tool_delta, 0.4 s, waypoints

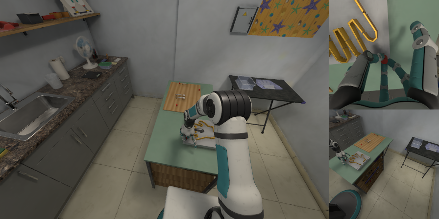R 170 808 514, 2 100 -3, -94 1 -33, 12, tips 0 -13 146, 89 -29 145, 8 12 146, -8 12 146, -89 -29 145. Base. Head 11 44. Camera 1713, 0 70 72, 100 0 0

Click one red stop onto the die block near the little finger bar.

R498501507504502500489t500522484i500500500m485481484r513481485l500500500 B500500500
